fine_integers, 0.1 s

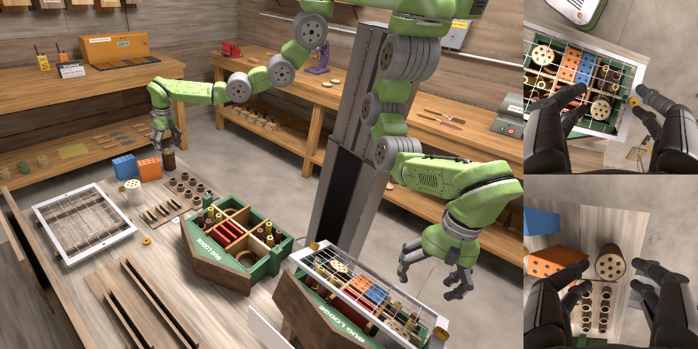R 546 -484 919, 0 0 -100, -93 -38 0, 59, tips 18 -37 146, 18 38 146, -18 38 146, -18 -38 147. L 289 540 1062, 0 0 -100, -54 84 0, 70, tips 19 43 147, 18 -43 147, -18 -43 147, -18 43 147. Base. Camera 823 662 1581, -46 -67 -57, -85 52 7
54556,-48407,91897,-26068,17506,-49,5920,1842,-3739,14614,1842,3781,14619,-1842,3807,14622,-1842,-3784,14654,28920,54024,106177,8748,-30158,-11,6956,1853,4291,14658,1842,-4265,14708,-1842,-4286,14705,-1842,4265,14668,0,0,0

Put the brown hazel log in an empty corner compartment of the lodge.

54637,-48322,90519,-26064,17506,-35,5948,1842,-3758,14616,1842,3812,14623,-1842,3839,14625,-1842,-3818,14657,28919,54026,106179,8747,-30155,-1,6957,1852,4312,14659,1842,-4300,14709,-1842,-4320,14706,-1842,4296,14670,5,-1,-1
